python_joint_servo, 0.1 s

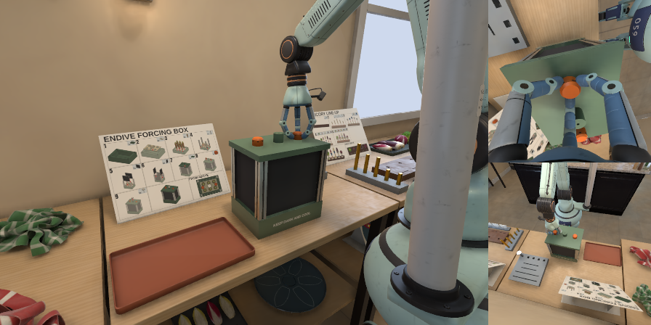R joints -1 5 113 0 61 -135, 369 6 274, -12 0 -99, -71 70 8, 25, tips 0 -19 144, 18 9 145, -19 12 145. Torso joints 274. Base. Camera -175 555 449, 80 -50 -34, -54 -84 0
arm.servo_j([-0.017, 0.093, 1.964, -0.005, 1.067, -2.350])
arm.gripper.move(0.025)
arm.move_thumb(0.000, -0.019, 0.144)
arm.move_index(0.018, 0.009, 0.145)
arm.move_middle(-0.019, 0.012, 0.145)
torso.move(0.274)
base.move(0.000, 0.000, 0.000)

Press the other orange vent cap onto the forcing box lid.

arm.servo_j([-0.018, 0.094, 1.964, -0.006, 1.068, -2.349])
arm.gripper.move(0.033)
arm.move_thumb(0.000, -0.023, 0.144)
arm.move_index(0.022, 0.012, 0.146)
arm.move_middle(-0.023, 0.014, 0.145)
